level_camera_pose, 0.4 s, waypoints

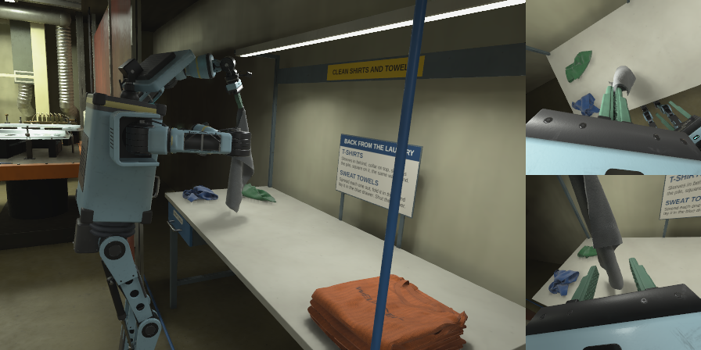R -198 235 1676, 58 33 75, 79 1 -61, 55. L -111 24 1842, 32 93 19, -16 25 -96, 3. Base. Camera 1404, 1 20 98, 100 -6 0
R450559669558533575579501439055 L472506711532593519484525404003 B500500500

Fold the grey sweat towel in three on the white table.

R451560679567536565569501428049 L472506711532593519484525404002
